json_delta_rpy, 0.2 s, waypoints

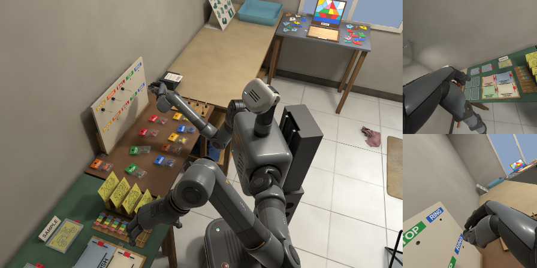R 479 -670 1036, 67 -68 -29, -68 -72 12, 7, tips 16 35 124, 25 60 125, 6 57 125, -13 53 121. L 467 387 1355, 0 0 -100, -100 0 0, 96, tips 17 13 122, 29 -106 123, 6 -107 125, -18 -107 121. Base. Camera 414 778 2098, -11 -69 -71, -99 15 1

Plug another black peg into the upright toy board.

{"right": {"position": {"x": 26.2, "y": 9.1, "z": 26.7}, "rotation": {"roll": -4.0, "pitch": -11.7, "yaw": 7.9}, "grip": 0.00, "thumb": {"thumb_x": 2.0, "thumb_y": 12.0, "thumb_z": -4.0}, "index": {"index_x": -1.0, "index_y": -6.0, "index_z": -2.0}, "middle": {"middle_x": 0.0, "middle_y": -5.6, "middle_z": -2.6}, "ring": {"ring_x": 0.1, "ring_y": 0.1, "ring_z": 0.0}}, "left": {"position": {"x": -0.3, "y": -0.7, "z": 0.4}}}
